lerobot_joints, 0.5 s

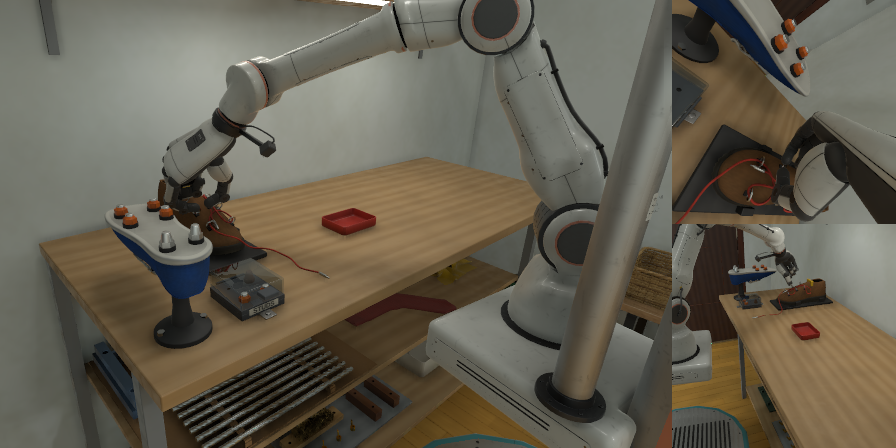R joints -38 23 89 -4 36 -65, 623 421 104, 40 -23 -88, 19 97 -17, 0, tips 24 52 154, 26 82 157, 9 62 105, -14 57 93, -30 55 84. Torso joints 390. Base. Camera -268 726 445, 75 -55 -37, -58 -82 4
{"j1.pos": -37.5, "j2.pos": 23.3, "j3.pos": 89.3, "j4.pos": -3.8, "j5.pos": 36.4, "j6.pos": -65.4, "grip.pos": 0, "thumb_x.pos": 24.3, "thumb_y.pos": 51.6, "thumb_z.pos": 154.3, "index_x.pos": 25.6, "index_y.pos": 82.1, "index_z.pos": 156.5, "middle_x.pos": 8.8, "middle_y.pos": 61.6, "middle_z.pos": 104.8, "ring_x.pos": -13.9, "ring_y.pos": 57.2, "ring_z.pos": 93.5, "little_x.pos": -30.4, "little_y.pos": 55.0, "little_z.pos": 84.2, "t1.pos": 389.6, "forward.pos": 0.0, "left.pos": 0.0, "turn_left.pos": 0.0}

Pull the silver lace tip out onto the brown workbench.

{"j1.pos": -37.2, "j2.pos": 21.6, "j3.pos": 93.2, "j4.pos": -2.6, "j5.pos": 35.4, "j6.pos": -62.6, "grip.pos": 0, "thumb_x.pos": 24.4, "thumb_y.pos": 51.5, "thumb_z.pos": 154.1, "index_x.pos": 25.6, "index_y.pos": 81.7, "index_z.pos": 157.5, "middle_x.pos": 9.1, "middle_y.pos": 61.5, "middle_z.pos": 105.7, "ring_x.pos": -13.9, "ring_y.pos": 57.2, "ring_z.pos": 94.5, "little_x.pos": -30.1, "little_y.pos": 55.1, "little_z.pos": 84.3, "t1.pos": 389.6, "forward.pos": 0.0, "left.pos": -0.1, "turn_left.pos": 0.0}
